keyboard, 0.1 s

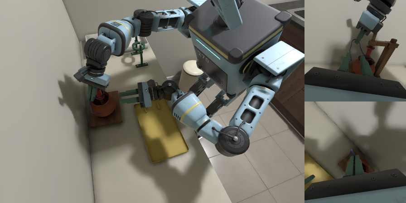R -245 530 390, -30 90 -32, -94 -23 24, 3. L -115 543 400, -99 10 -13, -13 5 99, 30. Base. Camera 765, 2 82 58, 100 -3 0

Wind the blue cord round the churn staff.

R> a6 r3 w6 k3 e8 l3 x3 L> a4 f5 w21 i1 q1
